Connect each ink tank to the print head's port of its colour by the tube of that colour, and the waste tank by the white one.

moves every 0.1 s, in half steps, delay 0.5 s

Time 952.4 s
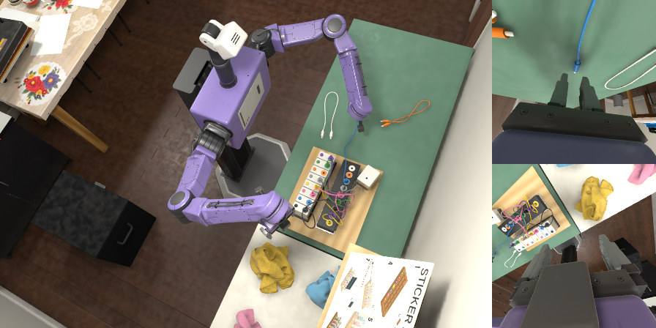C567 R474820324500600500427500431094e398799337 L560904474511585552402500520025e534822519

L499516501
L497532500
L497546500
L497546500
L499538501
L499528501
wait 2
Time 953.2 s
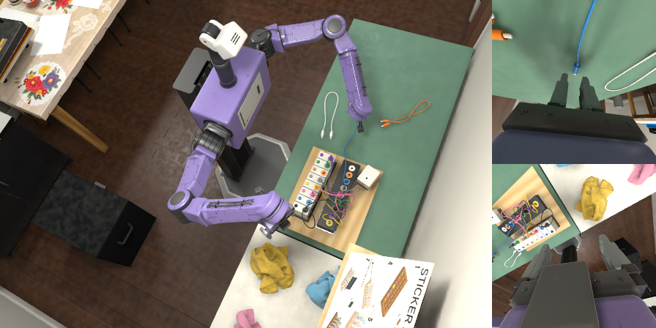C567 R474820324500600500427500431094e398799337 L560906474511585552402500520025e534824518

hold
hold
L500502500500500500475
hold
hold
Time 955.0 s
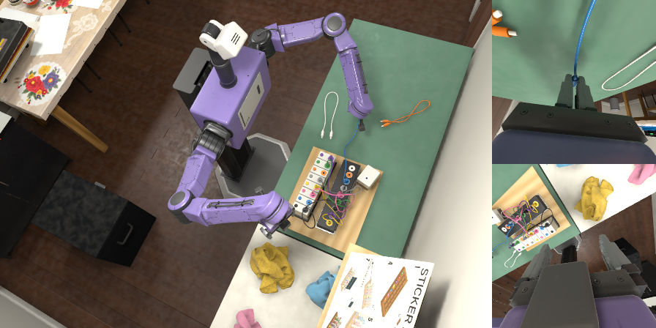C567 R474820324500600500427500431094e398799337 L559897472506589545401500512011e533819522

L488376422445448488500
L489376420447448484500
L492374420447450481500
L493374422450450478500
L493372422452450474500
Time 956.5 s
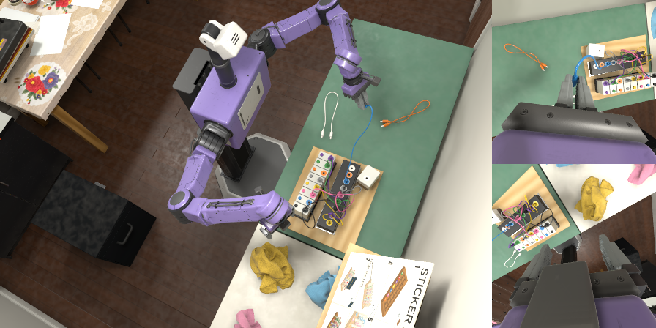C567 R474820324500600500427500431094e398799337 L554831434532589467429500430011e530810531

hold
L500500500
hold
B500500499
B500500491
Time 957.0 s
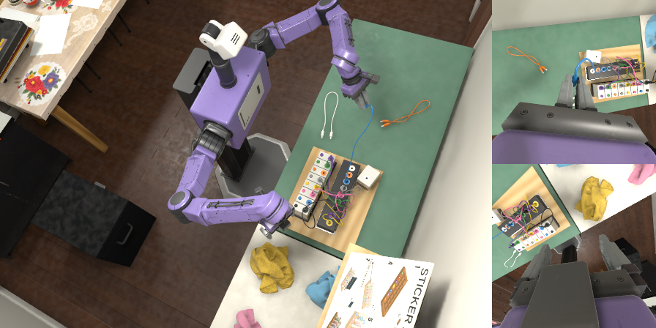C567 R474820324500600500427500431094e398799337 L554828432535588467430500428011e530808529

B500500475
R497500500 L499500499 B500500455
R494500497 B500500440
L495498494 B500500431
R494500497 L496498496 B500500428
B500500431
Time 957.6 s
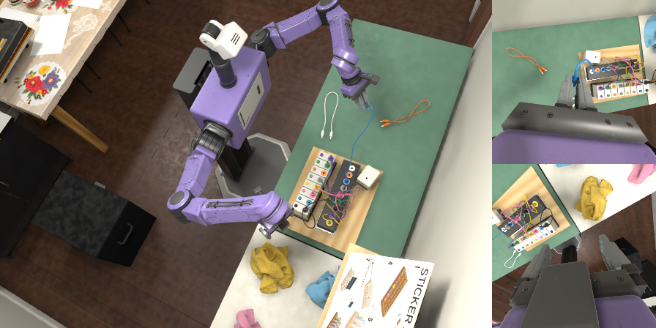C567 R470820323500600500426500433094e395799337 L554828429534588466429500430011e531809527

B500500440
B500500454
B500500471
R504500502 L503500503
R507500502 L504500504
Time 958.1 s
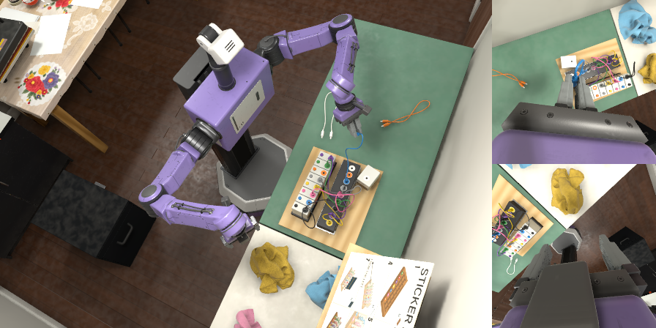C567 R436820314500600500413500452094e366799346 L541828399525588459415500448011e542808499

hold
hold
hold
hold
hold
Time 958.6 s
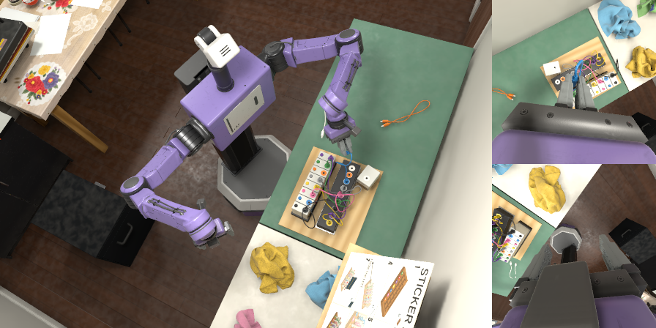C567 R422820313500600500408500460094e355799351 L535828388521588457410500456011e545808488

hold
hold
hold
L484490485
L462482467499500499500
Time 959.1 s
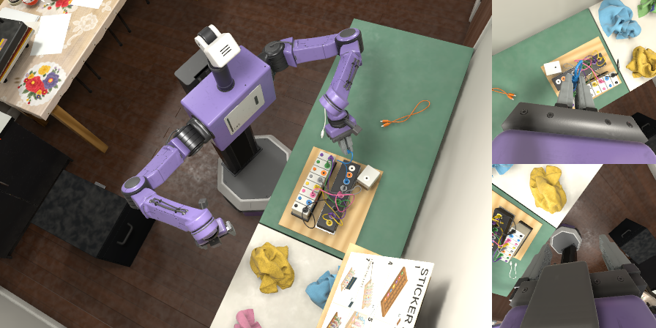C567 R423820313500600500409500460094e356799351 L535828389521588457410500456011e545808488

L432492438493496495500
L403510413485494492500
L384538403475490488500
L374560407469488485500
L371586431465486483500
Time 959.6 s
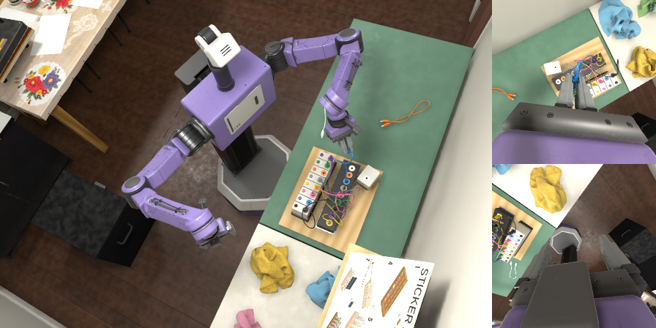C567 R423820314500600500409500460094e356799351 L534827387521588457410500456011e544808487

L374604461465486483500e478534425
L381620492465486480500e480536437
L392628515465486480500e476534438
L404636529468486480500e471530437
L417638533470488482500
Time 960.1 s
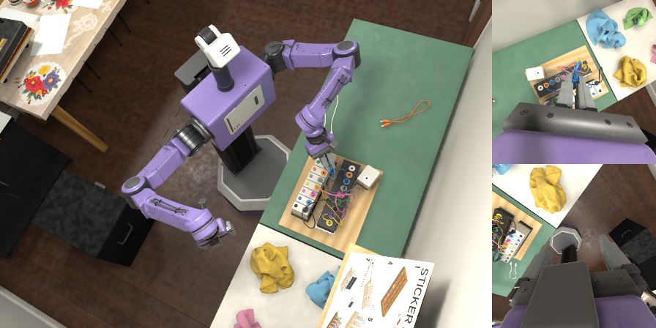C567 R423820313500600500408500460094e356799351 L514834371531580448413501450011e540807470

L440634523474490483500
L466622510479492486500
L487596498486494491500
L499572493
L503546494
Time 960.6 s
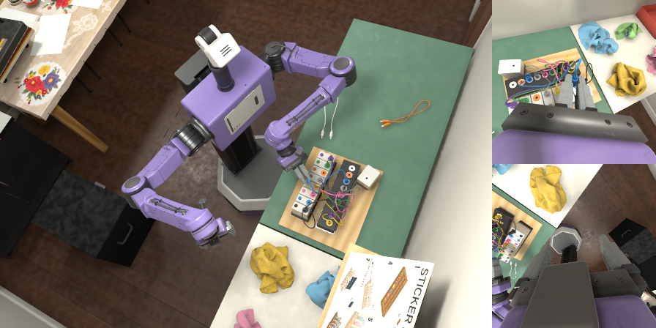C567 R423820314500600500408500460094e356799351 L495857372546562437419501442011e535813458

L504528496
hold
L501506499
hold
hold
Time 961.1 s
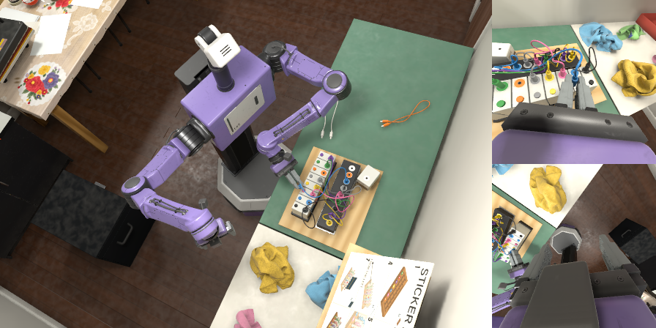C567 R423820313500600500409500460094e356799351 L491875373552553433421500439011e530819450

hold
hold
hold
L503494497
L509488489
L522488474499500499500
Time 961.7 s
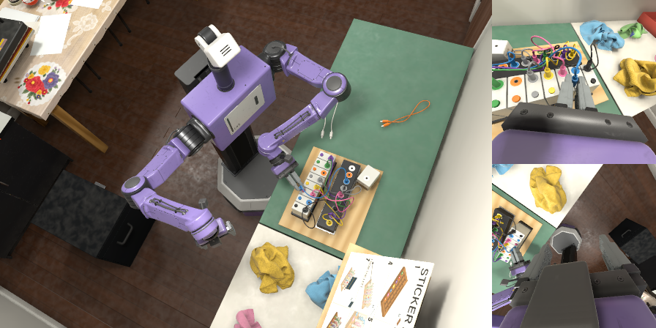C567 R423820314500600500409500460094e356799351 L491877372552553433421500439011e530820450

L537492458
L547496448
L550500445499500499500
L540506458
L525514474
L510522488
L504526496
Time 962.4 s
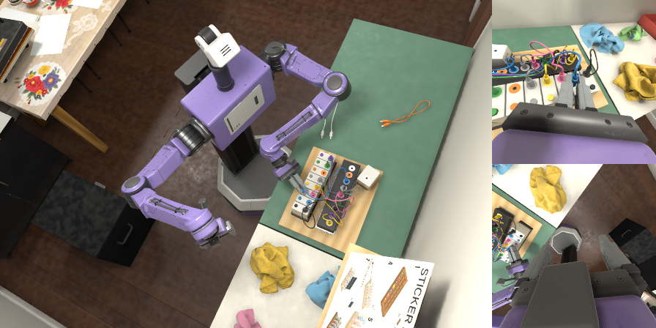C567 R423820314500600500409500460094e356799351 L496876366553552433421500439011e531821451

L501526499
L501524499
L500520500
L501516499
L505510490
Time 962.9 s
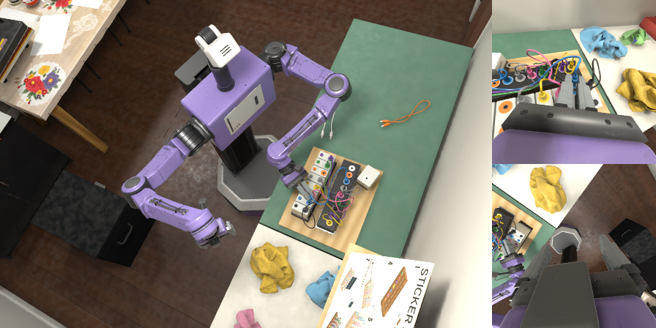C567 R423820314500600500409500460094e356799351 L500878362553552433421500438011e532824451

L508506479
L514502468
L517502460
L517502457
L516498461
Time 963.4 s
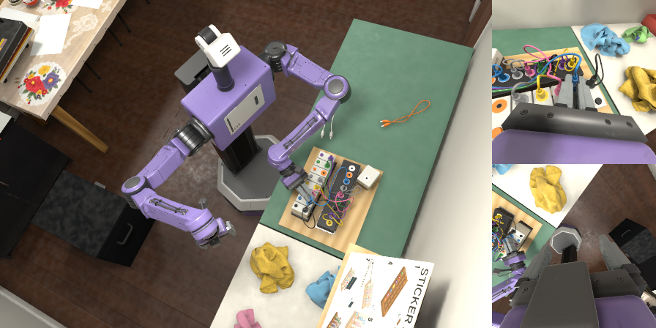C567 R423820314500600500409500460094e356799351 L501882361553552433421500438011e531826451

L510488475
L502476496
L479468533
L456468568501500501500
L438476592
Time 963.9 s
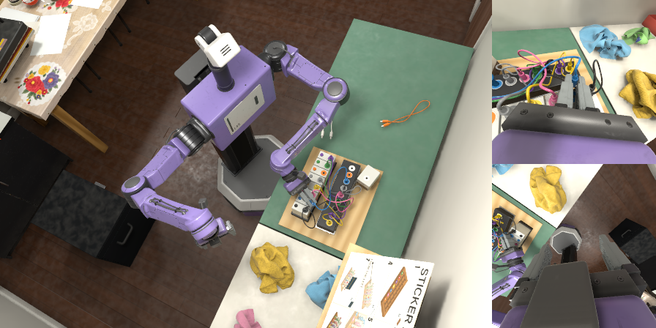C567 R423820314500600500409500460094e356799351 L503882355553552433421501438011e530828449

L434486599501500501500
L443496585
L459500565
L476502539
hold
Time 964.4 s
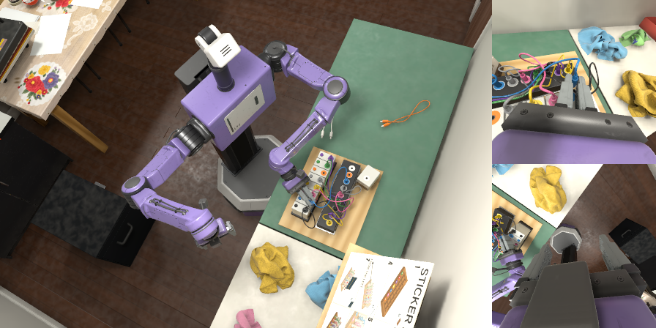C567 R423820314500600500409500460094e356799351 L499878360552552433421500439011e531824450

hold
hold
hold
hold
hold
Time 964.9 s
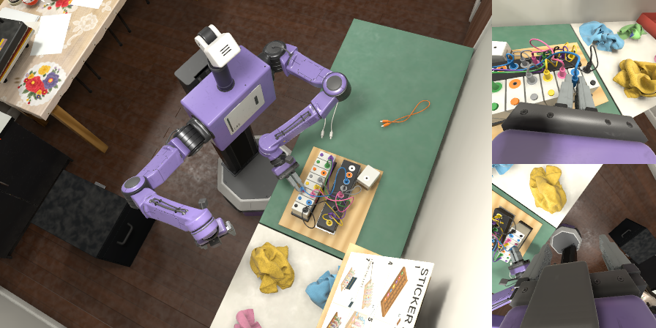C567 R423820314500600500409500460094e356799351 L491877372552553433421500439011e530820450

L516498482499500499500
L534498463496500496500
L546500450495500494500
L549506447495500494500
L537514458496500496500
L524520473
L512522486497500497500
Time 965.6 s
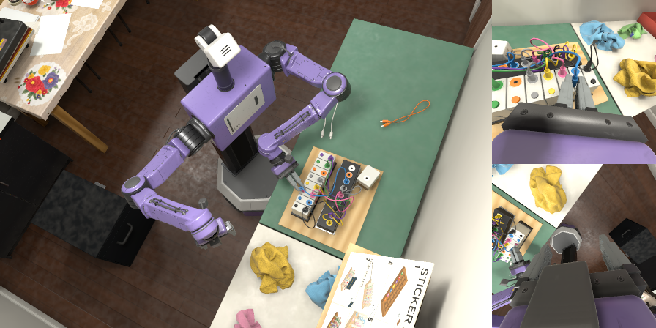C567 R423820314500600500409500460094e356799351 L492877371552552433421500439011e530821450

L504522496
L501518499
L503516497
L510510488
L521506475
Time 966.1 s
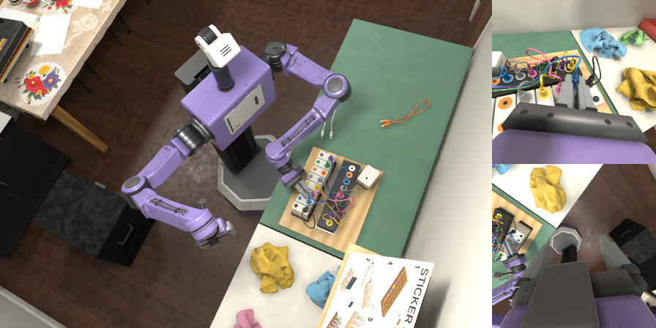C567 R423820314500600500409500460094e356799351 L499880363554549431421501438011e531824450

L531502460
L540502452
L540502449
L537500455
L524488473
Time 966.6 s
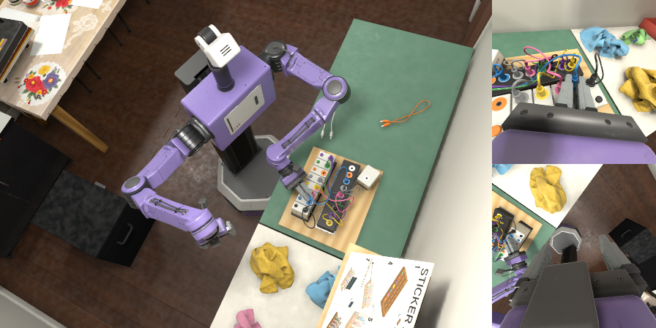C567 R423820314500600500409500460094e356799351 L500882362554548431421501439011e531826450

L504476496
L472468534504500504500
L441468568507500507500
L420476593508500509500
L417486601
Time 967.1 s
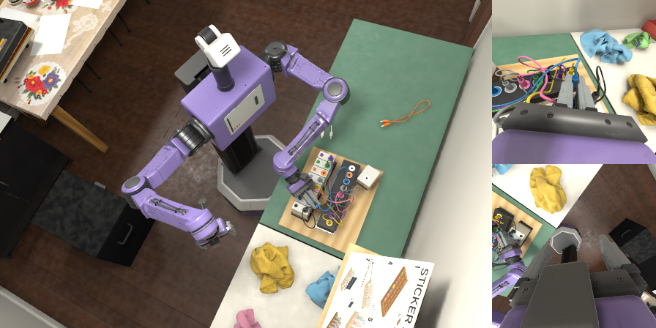C567 R423820313500600500409500460094e356799351 L507882353554548431421501438011e531828450

L428494588
L448500567
L467500541
hold
hold
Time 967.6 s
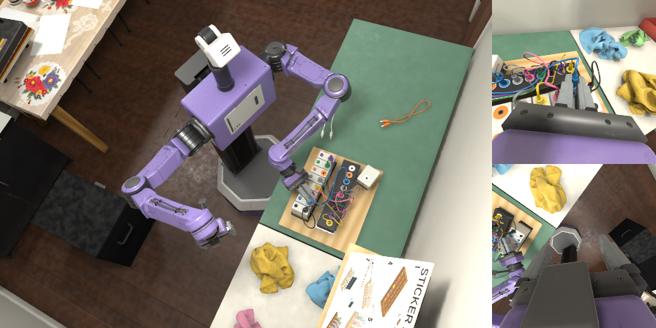C567 R423820314500600500409500460094e356799351 L498877364552552432421500439011e531823451

hold
hold
hold
hold
L510472502
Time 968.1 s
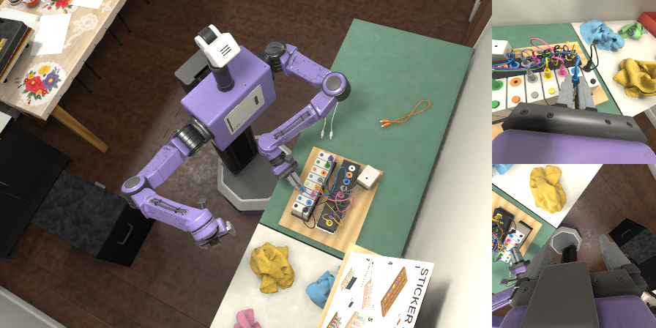C567 R423820314500600500409500460094e356799351 L491877372552553433421500439011e530820450

L524444505
L551408511496504498500
L574384519493506495500
L592368526488510492500
L591372533486512491500
L534428534485514489500
L468496530485514489500
